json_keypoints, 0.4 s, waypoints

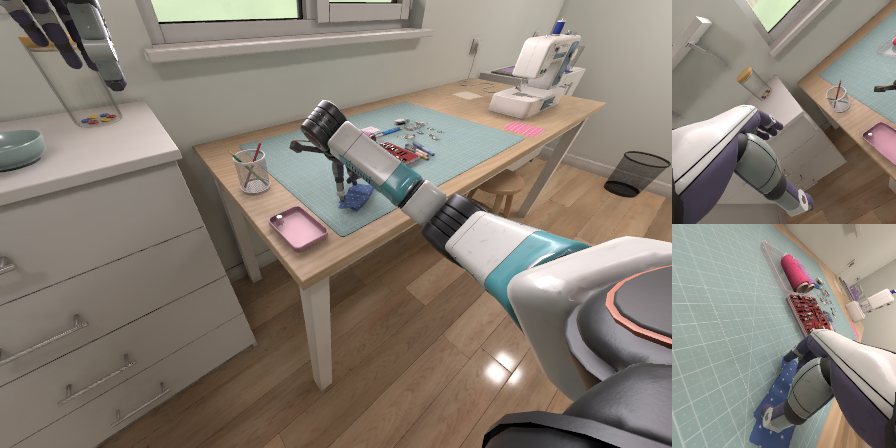R 594 -438 799, -18 -5 -98, 46 -88 -4, 44, tips 15 4 122, 16 91 122, 6 36 87, -8 31 78, -18 33 70. L 523 -51 1134, 0 0 -100, -100 0 0, 93, tips 15 10 122, 21 -103 119, 4 -105 123, -13 -106 119, -28 -102 98. Camera 149 -52 1179, 60 -46 -65, -61 -79 0
{"right": {"points": [615.9, -432.1, 917.4, 579.5, -409.3, 800.8, 609.4, -466.0, 798.1], "thumb": [15.3, 4.3, 121.9], "index": [15.7, 90.6, 122.0], "middle": [6.4, 36.3, 86.7], "ring": [-8.5, 31.3, 78.4], "little": [-18.4, 32.6, 70.3]}, "left": {"points": [523.1, -50.8, 1254.3, 466.5, -50.8, 1134.4, 579.6, -50.8, 1134.3], "thumb": [15.0, 9.7, 122.0], "index": [21.2, -103.4, 119.0], "middle": [4.0, -105.0, 122.9], "ring": [-12.5, -105.6, 119.4], "little": [-28.4, -101.5, 98.4]}}

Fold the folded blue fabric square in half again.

{"right": {"points": [617.0, -430.7, 914.7, 580.3, -408.1, 798.2, 610.6, -464.9, 795.4], "thumb": [15.2, 4.0, 121.9], "index": [15.7, 90.0, 122.1], "middle": [6.4, 36.2, 86.7], "ring": [-8.5, 31.3, 78.3], "little": [-18.1, 32.8, 70.6]}, "left": {"points": [524.0, -50.0, 1254.0, 467.4, -50.2, 1134.1, 580.5, -49.8, 1134.0]}}
